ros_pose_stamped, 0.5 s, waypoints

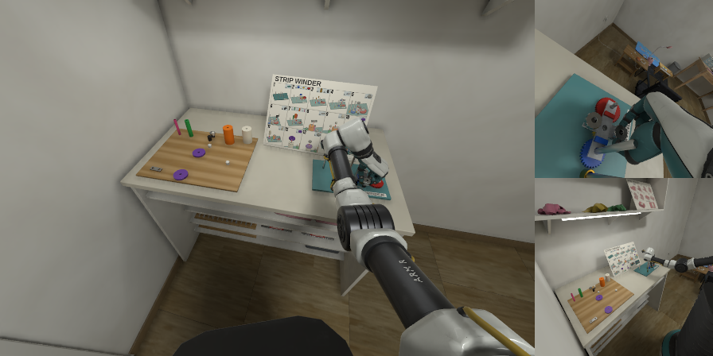R 559 -451 48, 0 0 -100, -42 -91 0, 10, tips 16 29 124, 16 62 125, 7 45 63, -10 43 56, -22 41 51. Base. Head -8 43. Camera 101 -15 598, 68 -10 -72, -14 -99 1
pose: {position: {x: 0.5588, y: -0.4506, z: 0.0475}, orientation: {x: 0.977, y: -0.214, z: 0.001, w: 0.001}}
gripper: {position: 0.0098}
thumb: {thumb_x: 0.0160, thumb_y: 0.0290, thumb_z: 0.1238}
index: {index_x: 0.0160, index_y: 0.0624, index_z: 0.1252}
middle: {middle_x: 0.0067, middle_y: 0.0452, middle_z: 0.0628}
ring: {ring_x: -0.0098, ring_y: 0.0426, ring_z: 0.0562}
little: {little_x: -0.0219, little_y: 0.0415, little_z: 0.0513}
base: {forward: 0.0000, left: 0.0000, turn_left: 0.000}
head: {pan: -0.141, tilt: 0.752}

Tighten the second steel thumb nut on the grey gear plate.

pose: {position: {x: 0.5610, y: -0.4504, z: 0.0508}, orientation: {x: 0.999, y: -0.050, z: 0.004, w: -0.003}}
gripper: {position: 0.0148}
thumb: {thumb_x: 0.0158, thumb_y: 0.0245, thumb_z: 0.1241}
index: {index_x: 0.0161, index_y: 0.0665, index_z: 0.1257}
middle: {middle_x: 0.0067, middle_y: 0.0452, middle_z: 0.0627}
ring: {ring_x: -0.0099, ring_y: 0.0422, ring_z: 0.0565}
little: {little_x: -0.0213, little_y: 0.0406, little_z: 0.0520}
base: {forward: 0.0001, left: 0.0000, turn_left: 0.000}
